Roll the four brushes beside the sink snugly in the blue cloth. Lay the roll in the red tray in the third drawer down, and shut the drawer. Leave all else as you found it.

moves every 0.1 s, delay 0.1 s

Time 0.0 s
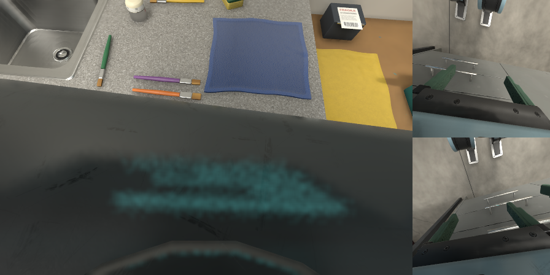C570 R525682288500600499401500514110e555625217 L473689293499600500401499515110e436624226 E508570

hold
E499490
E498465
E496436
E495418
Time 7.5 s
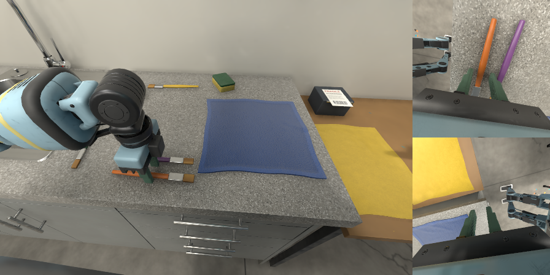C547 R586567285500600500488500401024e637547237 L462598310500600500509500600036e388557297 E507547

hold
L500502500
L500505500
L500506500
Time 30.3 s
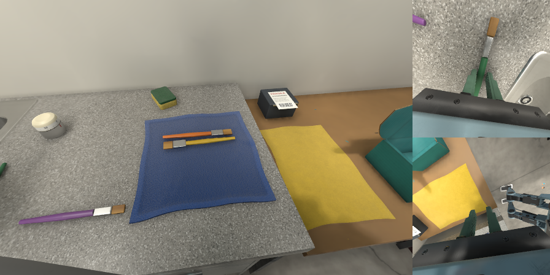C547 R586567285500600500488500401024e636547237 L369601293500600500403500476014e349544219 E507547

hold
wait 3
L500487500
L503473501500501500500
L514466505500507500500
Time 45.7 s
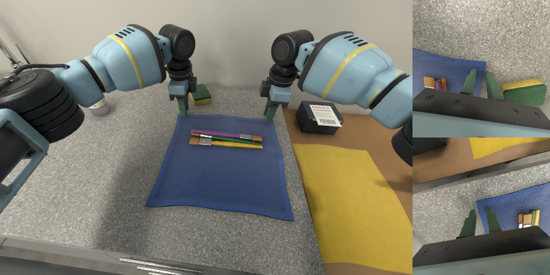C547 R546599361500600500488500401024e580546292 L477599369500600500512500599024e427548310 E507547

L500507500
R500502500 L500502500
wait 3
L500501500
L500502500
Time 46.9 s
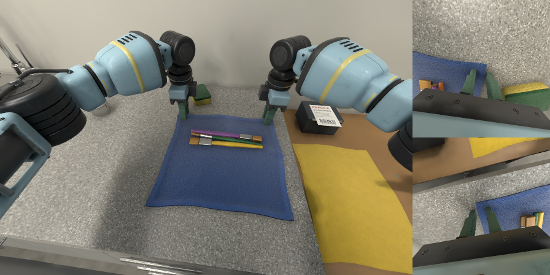C547 R546600361500600500488500401017e580547292 L478601369500600500512500599024e428549311 E507547

hold
hold
hold
hold
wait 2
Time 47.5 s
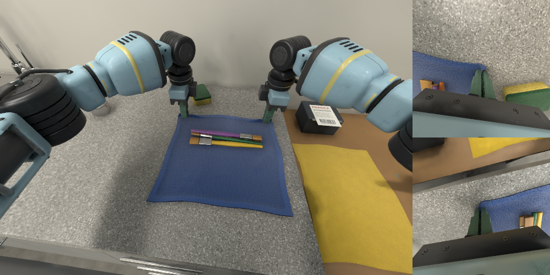C547 R546600361499600500488500401002e580547292 L478601369500600500512500599003e428549311 E507547

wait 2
R501498500 L499498500
R501491497 L499492498
R500483492 L498485494
R499478487 L498479488
R498477483 L498478483501500500500
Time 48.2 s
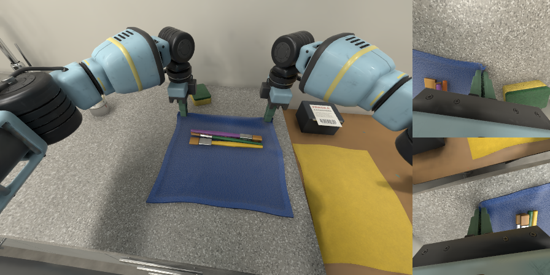C547 R546595359500600500488500401002e584544290 L477596366500600500512500599003e424547310 E507547

R498478480501500499500 L498480482502500500500
R497480478505500499500 L497482480505500499500
R497483475509500499500 L497484477509500499500
R497488472511500499500e531493484 L497489474510500499500
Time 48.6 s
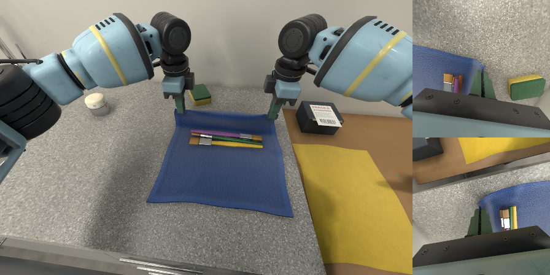C547 R545586350501600506488506401002e594541286 L476588358501600506512494599003e413544308 E507547

R497493471511500499500e528494484 L497494473510500499500e472497492
R497500471510500499500 L496500473511500499500e472499491
R496506472510500499500 L497505474511500499500e475502491
R497515476510500499500 L497513477510500499500
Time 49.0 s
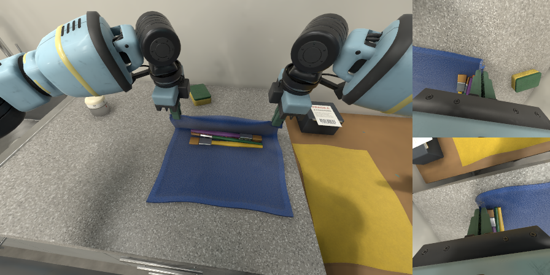C547 R543584337503597523488523403002e605540279 L475585346503597523511477597003e402544305 E507547

R498520481510500499500 L498518482510500499500
R499522489509500499500 L499520489509500499500
R499520496507500499500 L499518495507500499500
R500516501504500499500 L500514500504500499500
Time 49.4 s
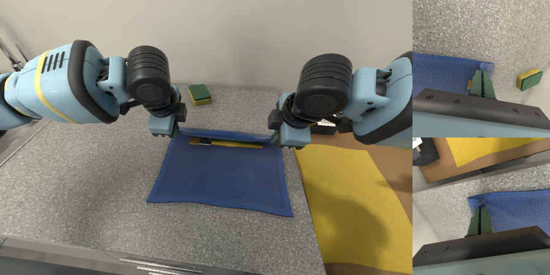C547 R543593331504593536489537408002e610545276 L474593340504593537511463592003e397549303 E507547

R501511503502500500521 L500510503501500500521
R501506503500500500500 L500506503
hold
hold
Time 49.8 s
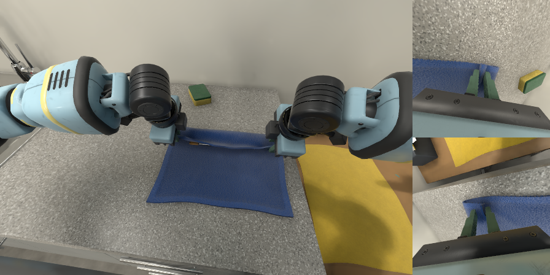C547 R543597331505592538489539408023e610547276 L474597340504592538511462592024e397550302 E507547

R499499500
hold
hold
hold
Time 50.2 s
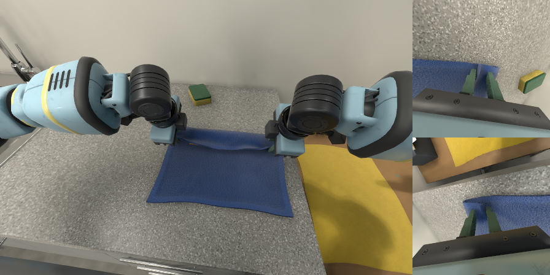C547 R543597331505592538489539408023e610547276 L474597340504592538511461592024e397550303 E507547

R499496492 L499496492
R498492484 L498491483
R497488475496500501500 L498488474496500500500
R496487467490500501500e502489498 L497487467490500501500
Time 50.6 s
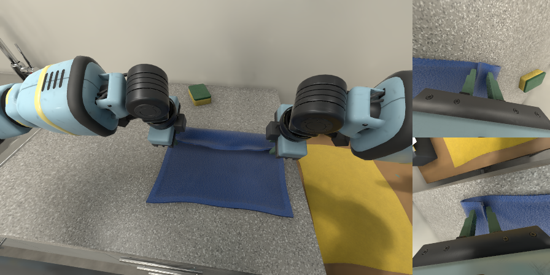C547 R542594327504592538489538408023e611545275 L473594335505592538511462592024e395549302 E507547

R494487461486500501500e501488499 L496487460486500502500
R493487457483500502500e501490499 L496487455483500502500
R493489453483500502500 L495488451484500502500e500492500
R494492450485500502500 L495492449485500502500e497493499
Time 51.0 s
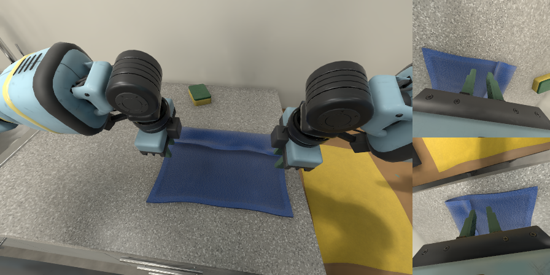C547 R540588309502598518488518402023e612541274 L472588318503598518511482598024e395546302 E507547

R494496448487500501500 L494496448487500502500
R494498451489500501500 L494498451489500502500
R496501469493500501500 L496501469
R499500489
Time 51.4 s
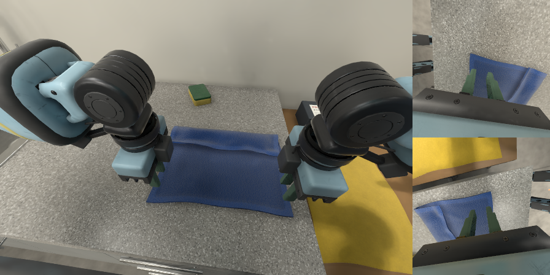C547 R537587289500600501488501401023e613541274 L469586297500600501512499599024e394545301 E507547

hold
L500500500499500500500
hold
R500502500 L500501500
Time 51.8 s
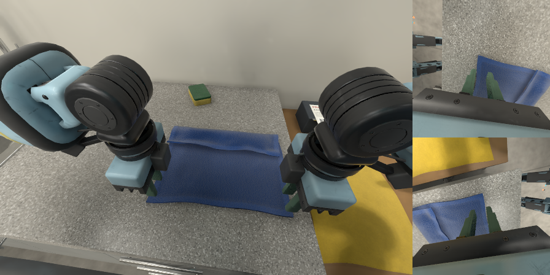C547 R537587288500600500488500401023e613541273 L469587296500600500512500599024e394545301 E507547

R500507500 L500508500
R501513501 L500514500
R502516501 L499517500
R502517500 L499518500
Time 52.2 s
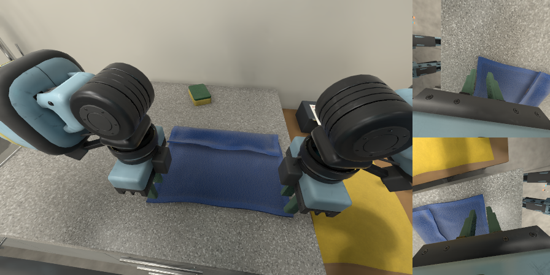C547 R537590288500600500488500401023e613544273 L469591296500600500512500599024e393548301 E507547

R501518500 L499518499
R501518501 L499518499
R501515500 L500516500
R500512500 L500512500
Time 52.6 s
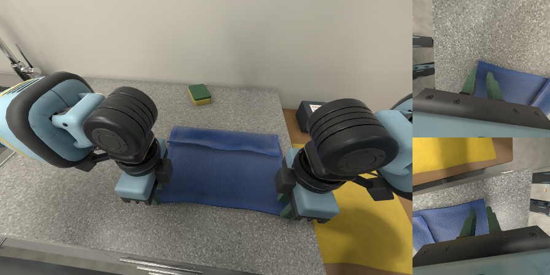C547 R538598288500600500488500401023e614548273 L469599295500600500512500599024e393553300 E507547

L500506500
R500502500 L500502500
hold
hold
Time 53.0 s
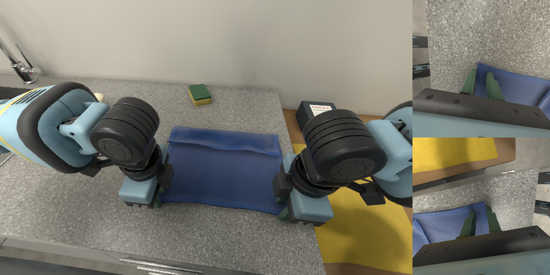C547 R538600288500600500488500401023e614549273 L469600296500600500512500599024e393553300 E507547

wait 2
R500501500500500500490 L500502500500500500490
R500502500500500500490 L500502500500500500490
R500502500500500500492 L500502500499500500490
R500502500500500500493 L500502500499500500493
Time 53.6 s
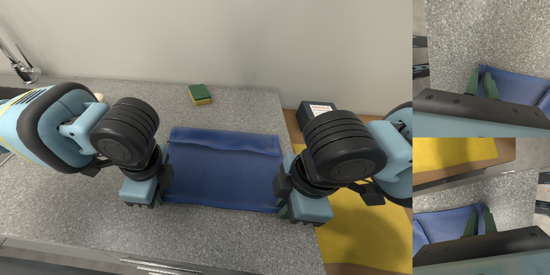C547 R538600288500600500488500401014e614549273 L469600296500600501512499599013e393553300 E507547

R500502500500500500493 L500502500499500500493
hold
hold
L499502499500500500500
hold
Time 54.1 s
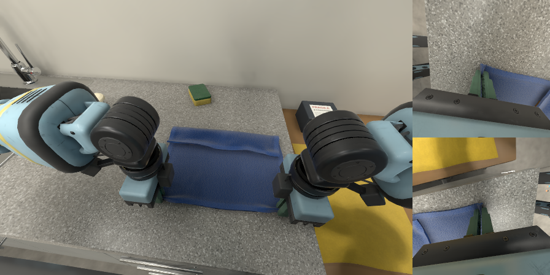C547 R538600288500600501488501401005e614549273 L469600296500600500512500599005e392553300 E507547

hold
L500502500
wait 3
R500503500499500500500
hold
R500502500
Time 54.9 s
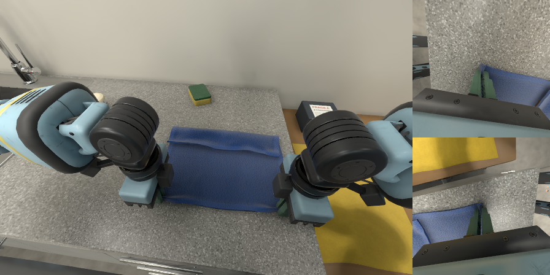C547 R538601288500600500488500401005e614549273 L469600296500600501512499599005e392553300 E507547

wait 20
R500503500
hold
R500502500
hold
hold
hold
hold
hold
hold
R500503500
hold
R500502500
hold
hold
hold
hold
R500503500
hold
hold
R500499497499500500500 L499499496499500500500
R499495493498500500500 L499496492497500500500
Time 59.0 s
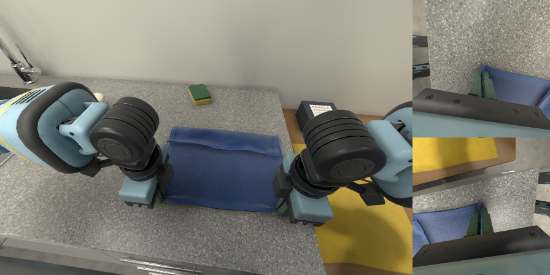C547 R538600288500600500488500401005e614549273 L469600295500600500512500599005e392553300 E507547

R498495488496500500500 L498496488496500501500
R498496484495500501500 L498496484496500501500
R498497481495500501500 L498497481495500501500
R498498481494500501500 L498498481494500501500
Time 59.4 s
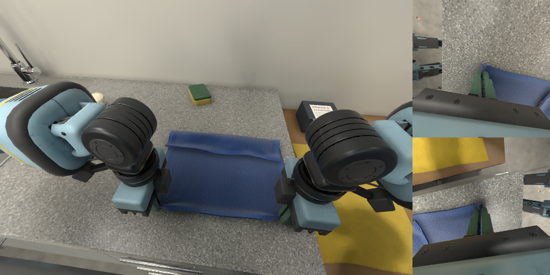C547 R537598281499600493488493401005e614549272 L468598288499600494512506599005e393553300 E507547

R498498482494500500500 L498499482494500501500
R498498483495500500500 L498499483494500500500
R498499487496500500500 L498499487495500500500
R499498492497500501500 L499497492
